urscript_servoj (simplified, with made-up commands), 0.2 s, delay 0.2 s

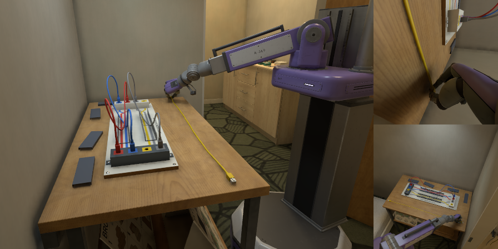R joints 46 71 53 -38 -21 -22, 464 -520 9, -24 -72 -65, 97 -23 -10, 0, tips 15 38 121, 16 62 122, 7 32 74, -8 28 67, -17 30 58. Torso joints 689. Base. Camera 947 765 349, -38 -86 -35, -91 41 0
servoj([0.7944, 1.2345, 0.053, -0.6609, -0.3717, -0.3904])
rq_move(255)
set_thumb([0.015, 0.038, 0.121])
set_index([0.016, 0.062, 0.122])
set_middle([0.007, 0.032, 0.074])
set_ring([-0.008, 0.028, 0.067])
set_little([-0.017, 0.030, 0.058])
set_torso([0.689])
set_base([0.000, 0.000, 0.0000])

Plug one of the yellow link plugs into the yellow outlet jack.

servoj([0.7513, 1.3121, 0.081, -0.5792, -0.6853, -0.6234])
set_thumb([0.016, 0.052, 0.116])
set_index([0.018, 0.048, 0.118])
set_middle([0.007, 0.032, 0.071])
set_ring([-0.008, 0.029, 0.064])
set_little([-0.017, 0.031, 0.057])
